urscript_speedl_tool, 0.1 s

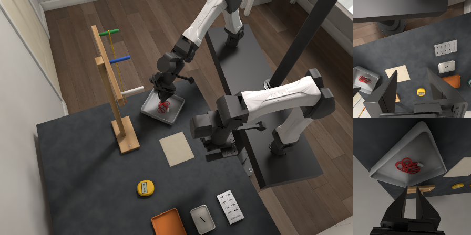R -23 905 609, -51 77 -38, 40 -18 -90, 22. L 200 782 339, -2 100 -1, 23 -1 -97, 75. Camera 975, 4 87 50, 100 -4 0

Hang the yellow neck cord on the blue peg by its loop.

speedl(in_tool([-0.019, -0.010, -0.008, 0.05, -0.13, -0.02]), a=5) # right
rq_move(180) # right
speedl(in_tool([0.000, 0.000, 0.000, 0.00, 0.00, 0.00]), a=5) # left
rq_move(0) # left
